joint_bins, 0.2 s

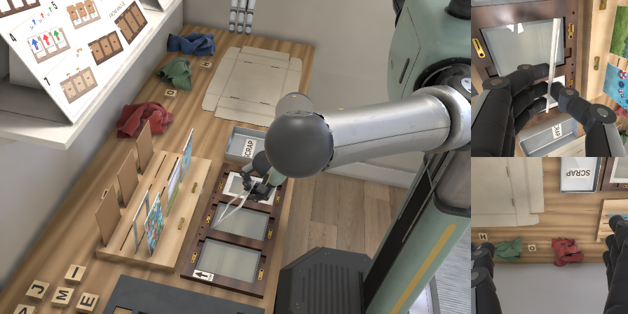R joints 142 36 -134 100 -75 37 52, 530 -279 408, 0 0 -100, 0 100 0, 126, tips 0 -75 145, 23 74 147, 0 74 147, -23 74 147. L joints 100 38 -123 135 -59 -35 -16, 427 143 143, 37 -10 -92, 89 -24 38, 0, tips 0 8 144, 23 -7 146, 0 -7 146, -23 -7 146. Torso joints 790. Base. Camera 414 912 963, 6 -73 -68, -99 -15 8

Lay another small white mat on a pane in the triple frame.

128 128 128 128 128 128 128 255 128 128 128 128 128 128 128 128 128 128 128 128 125 110 130 125 113 121 171 0 128 128 128 128 128 128 128 128 128 128 128 128 128 128 128 128
